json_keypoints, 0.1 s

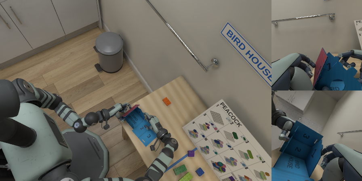R 512 -112 31, -27 67 -69, 28 74 61, 41, tips 11 3 98, 13 77 100, 5 37 62, -8 34 56. L 453 -39 57, 58 -58 -57, -81 -48 -33, 36, tips 13 -6 94, 12 -73 95, 5 -37 63, -8 -34 56. Base. Camera 264 -283 1135, 26 29 -92, 83 -55 6
{"right": {"points": [543.6, -192.9, 113.7, 503.1, -134.7, 12.2, 520.4, -89.4, 49.7], "thumb": [10.7, 2.8, 97.7], "index": [12.6, 76.8, 99.7], "middle": [5.3, 36.7, 62.1], "ring": [-8.4, 33.8, 55.6]}, "left": {"points": [383.8, 30.9, 125.5, 430.8, -52.6, 48.1, 476.0, -25.8, 66.6], "thumb": [13.1, -6.3, 93.7], "index": [12.4, -72.5, 95.3], "middle": [5.1, -36.7, 62.5], "ring": [-8.2, -33.5, 55.8]}, "base": [0.0, 0.0, 0.000]}

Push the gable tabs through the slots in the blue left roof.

{"right": {"points": [543.8, -194.5, 107.2, 501.9, -139.4, 2.8, 522.2, -86.6, 47.2], "thumb": [3.7, -8.2, 96.7], "index": [12.7, 76.8, 99.4], "middle": [5.2, 35.9, 62.7], "ring": [-8.6, 33.8, 56.2]}, "left": {"points": [381.3, 28.1, 120.3, 433.4, -54.0, 44.6, 477.2, -26.5, 65.6], "thumb": [13.4, -6.4, 93.9], "index": [12.9, -73.4, 95.3], "middle": [5.3, -36.7, 63.1], "ring": [-8.2, -34.3, 55.3]}}
